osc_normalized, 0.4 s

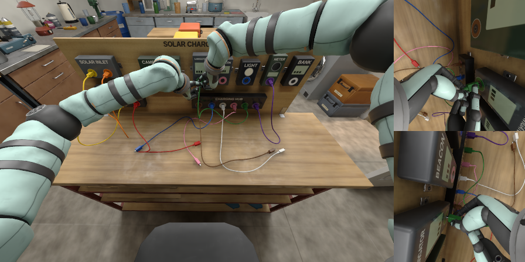R 639 -14 222, 60 63 -49, -19 -49 -85, 0, tips 14 32 104, 14 50 105, 5 38 53. L 619 -11 217, 70 -70 -12, 0 -17 99, 0, tips 12 -30 105, 14 -44 106, 6 -36 62. Base. Head 0 42. Camera 140 1 505, 65 0 -76, 0 -100 0

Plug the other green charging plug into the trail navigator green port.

[0.013, 0.003, 0.004, 0.000, 0.000, 0.000, 1.00, 0.000, 0.000, 0.000, 0.000, 0.000, 0.000, 0.000, 0.000, 0.000, 0.057, 0.002, 0.013, 0.000, 0.000, 0.000, 1.00, 0.008, -0.098, -0.039, 0.018, 0.098, -0.047, 0.000, 0.000, -0.019, 0.000, 0.000, 0.000, 0.000, 0.000]
